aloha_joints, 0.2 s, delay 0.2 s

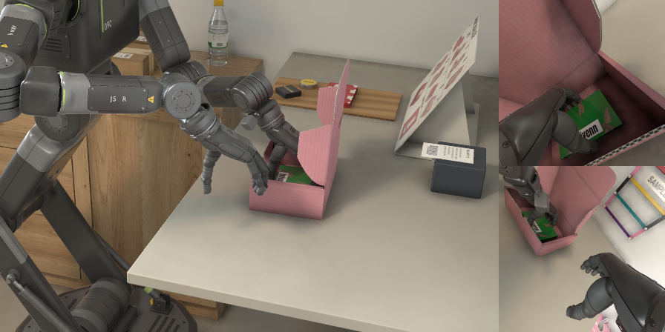R joints 69 75 -80 112 74 -46 11, 447 -309 971, 0 0 -100, 88 48 0, 80, tips 15 -1 124, 21 94 126, 4 94 126, -12 95 122, -28 95 107. L joints 30 -11 -37 80 -15 -82 42, 510 -52 860, 0 0 -100, -100 -5 0, 80, tips 16 1 124, 21 -93 125, 4 -94 125, -13 -93 122, -27 -91 108. Torso joints 363. Base. Camera 820 -1547 1680, -24 86 -46, 96 28 4
[0.519, -0.191, -0.653, 1.393, -0.257, -1.425, 0.727, 0.83, 0.016, 0.001, 0.124, 0.021, -0.093, 0.125, 0.004, -0.094, 0.125, -0.013, -0.093, 0.122, -0.027, -0.091, 0.108, 1.209, 1.306, -1.394, 1.946, 1.299, -0.803, 0.195, 0.83, 0.015, -0.001, 0.124, 0.021, 0.094, 0.126, 0.004, 0.094, 0.126, -0.012, 0.095, 0.122, -0.028, 0.095, 0.107, 0.363, 0.000, 0.000, 0.000]

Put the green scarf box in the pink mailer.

[0.516, -0.191, -0.653, 1.392, -0.263, -1.427, 0.735, 0.87, 0.015, 0.003, 0.124, 0.021, -0.095, 0.125, 0.004, -0.097, 0.125, -0.013, -0.097, 0.122, -0.027, -0.093, 0.108, 1.209, 1.306, -1.394, 1.947, 1.299, -0.803, 0.195, 0.82, 0.015, 0.000, 0.124, 0.021, 0.094, 0.126, 0.005, 0.094, 0.125, -0.012, 0.094, 0.122, -0.028, 0.095, 0.107, 0.363, 0.000, 0.000, 0.000]
